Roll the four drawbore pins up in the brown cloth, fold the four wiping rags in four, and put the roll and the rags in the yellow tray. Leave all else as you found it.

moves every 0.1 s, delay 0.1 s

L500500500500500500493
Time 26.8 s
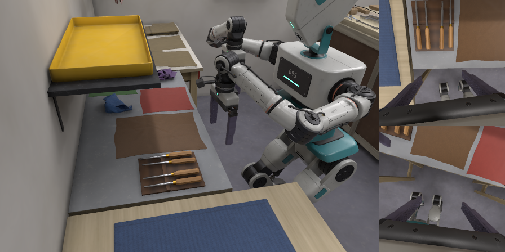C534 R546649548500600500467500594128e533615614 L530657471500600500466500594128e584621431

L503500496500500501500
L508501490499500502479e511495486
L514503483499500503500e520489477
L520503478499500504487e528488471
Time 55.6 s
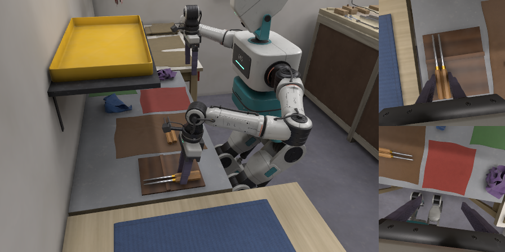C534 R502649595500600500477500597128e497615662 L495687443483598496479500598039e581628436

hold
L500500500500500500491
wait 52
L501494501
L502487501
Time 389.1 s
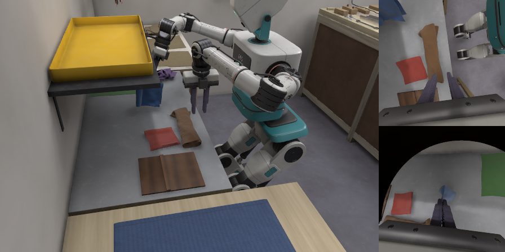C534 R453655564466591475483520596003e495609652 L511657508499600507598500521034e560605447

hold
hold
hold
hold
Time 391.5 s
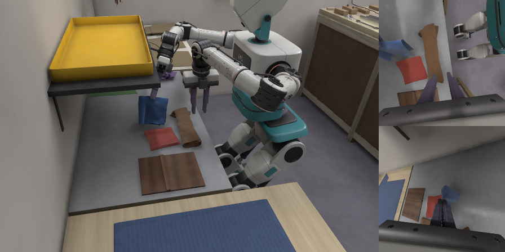C534 R462656529474578443482554582003e491617641 L511657508499600507598500521034e560605447

hold
hold
hold
hold
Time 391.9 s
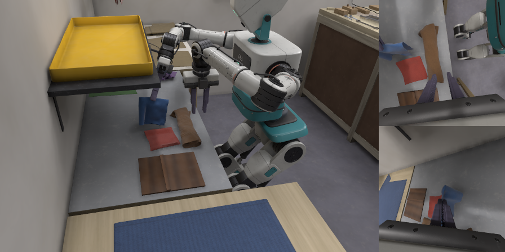C534 R462657528474577442482556581003e491617640 L511657508499600507598500521034e560605447

R500500500
hold
hold
hold
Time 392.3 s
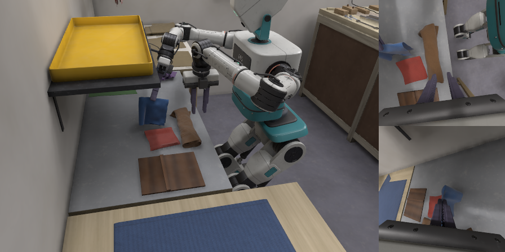C534 R462657528474577442482556581003e491617640 L511657508499600507598500521034e560605447

hold
hold
hold
hold
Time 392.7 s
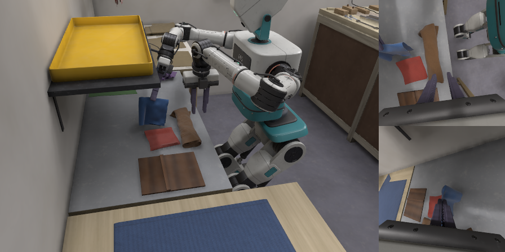C534 R462657528474577442482556581003e491617640 L511657508499600507598500521034e560605447

hold
R499504502
R499508505
R498511509498500499500
R498512512
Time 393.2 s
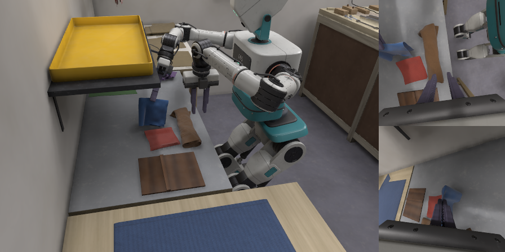C534 R462658528474577442482555581003e491618641 L511657508499600507598500521034e560605447

R497512514497500500500
R497511514497500500500
R497511514497500499500
R497512513497500498500
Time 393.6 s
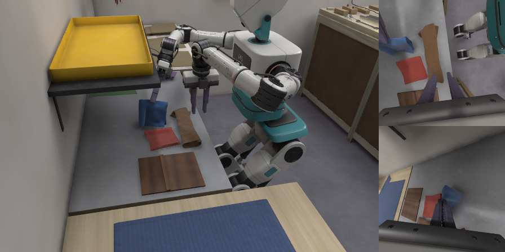C534 R460663534474575438483559579003e492623649 L511657508499600507598500521034e560605447

R497512513496500499500
R497513513496500499500
R497513513497500499500
R498513512497500499500
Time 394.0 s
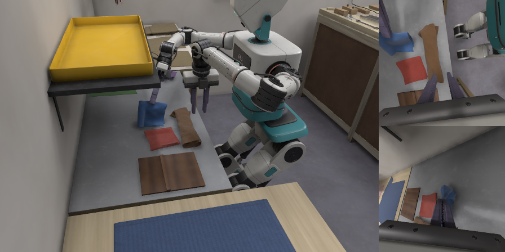C534 R459668539475572435484563576003e494628657 L511657508499600507598500521034e560605447

R498513512497500499500
R497513513497500500500
R497513513497500500500
R497513512498500499500
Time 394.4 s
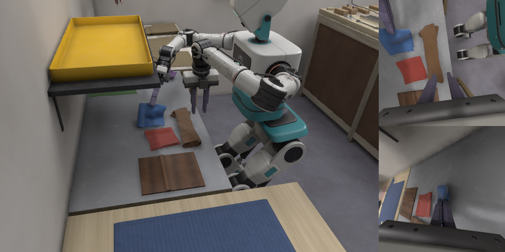C534 R458674546476569431484567573003e497633663 L511657508499600507598500521034e560605447

R497513512498500499500
R497514512497500499500
R498514512497500500500
R497513512498500500500
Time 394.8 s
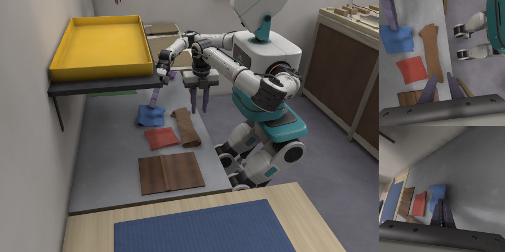C534 R457680550477567429485569570003e501636669 L511657508499600507598500521034e560605447

R498511509
R498507506499500500500
R500504503
hold
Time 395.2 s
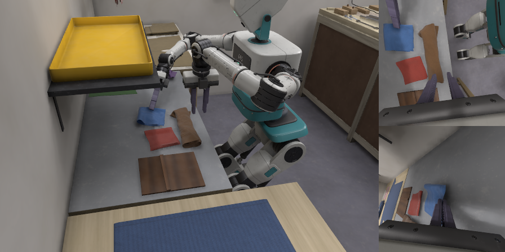C534 R456685555477565427485572568003e503639672 L511657508499600507598500521034e560605447

R500500500
hold
hold
R500499499500500500510
R500498498
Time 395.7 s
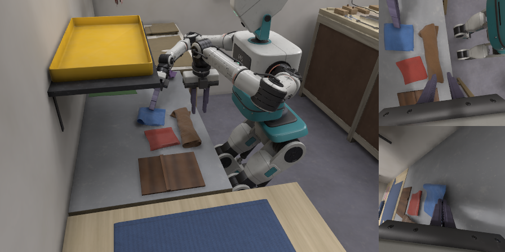C534 R456685555477565427485572568003e504639672 L511657508499600507598500521034e560605447

R501498497
R501498498500500500516
R500498499e499496500
R500498500
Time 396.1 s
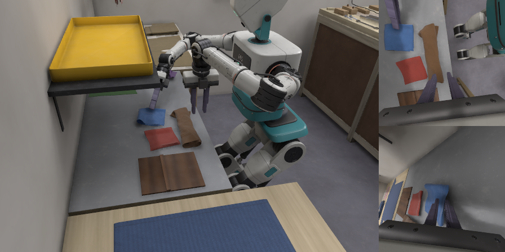C534 R456684554477565427485572568019e503639672 L511657508499600507598500521034e560605447

R500499503
R499499506
R497499512
R496499518500500500503
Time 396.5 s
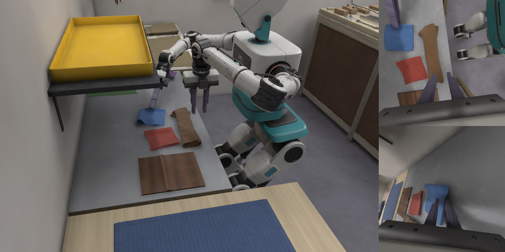C534 R456684556477565427485572568019e503638673 L511657508499600507598500521034e560605447

R496499521
R496498522501500500505
R497494524505499500500
R499489525509498500507
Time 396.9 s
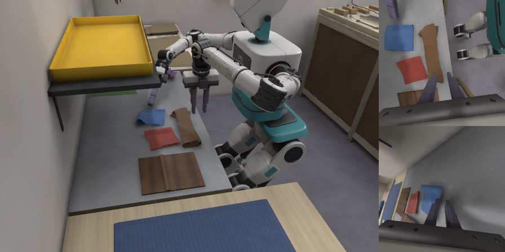C534 R454683564477565428485571569019e507637678 L511657508499600507598500521034e560605447

R502483527511498500500
R503481527511499500500
R502487517
R501496505502500500500
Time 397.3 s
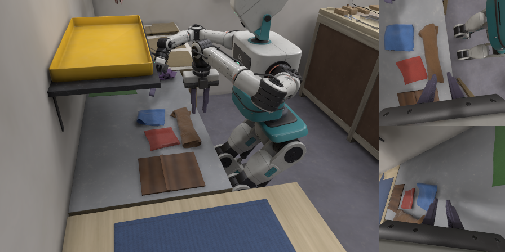C534 R455676577478575438483560578026e509631681 L511657508499600507598500521034e560605447

R500500500501500500500
hold
hold
R502497506500504498500
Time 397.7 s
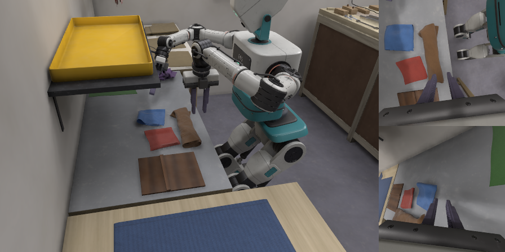C534 R455675577478576439483559579026e510630682 L511657508499600507598500521034e560605447

R504492513501508496500
R506488520502512495500
R508486524502515494500
R510486526502517492500
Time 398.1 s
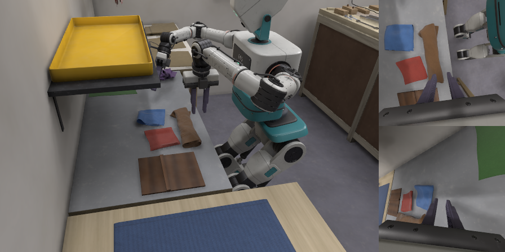C534 R456672582475578443495558581026e512628685 L511657508499600507598500521034e560605447

R509487527502517492500
R508489528503516492500
R509490528503516492500e512489509
R509490528502516493500
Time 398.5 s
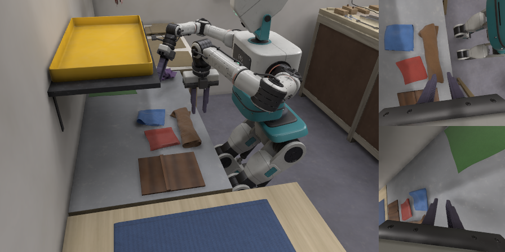C534 R460667594471583452522554581026e518625690 L511657508499600507598500521034e560605447

R509492528502516493500
R509494528502517492500
R509496528503517492500
R509498529503516492500
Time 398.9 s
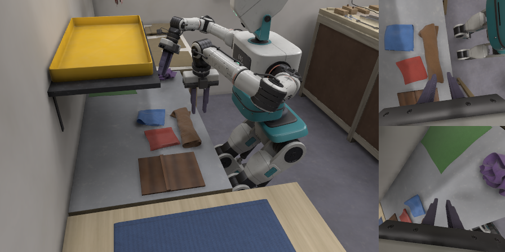C534 R465663608469588464551547572026e524622694 L511657508499600507598500521034e560605447

R509500530502516492500
R509501529502517492500
R509501529503517493500
R510502529503516493500
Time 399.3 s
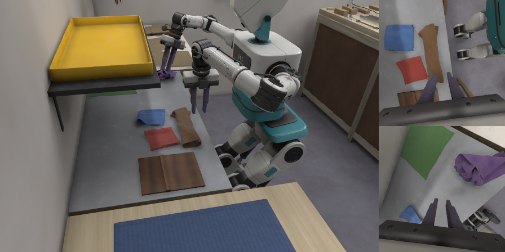C534 R468663620472592473570539559026e529622697 L511657508499600507598500521034e560605447

R510502529503516492500
R510503530502517492500
R510503530502517492500
R509504531503517492500
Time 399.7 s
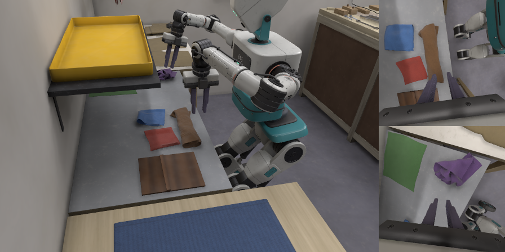C534 R473664634477596484589527538026e533622700 L511657508499600507598500521034e560605447

R509504531503516493500
R509505532503516493500
R508505533502517492500
R506506533502517492500
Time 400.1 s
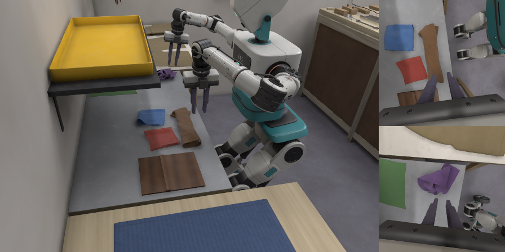C534 R477665648485599492598516515026e538623702 L511657508499600507598500521034e560605447

R505508534503516493500
R504513537503516493500
R503519538503515493500
R501518531502512495500
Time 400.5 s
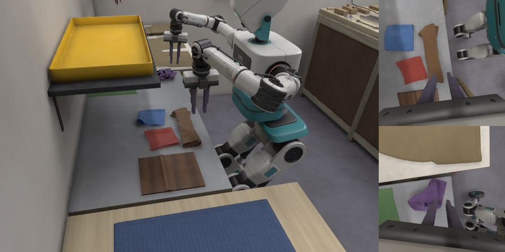C534 R479669662494600497600506493026e542624703 L511657508499600507598500521034e560605447

R501513521501508496500
R500506511501504498500
hold
R500500500
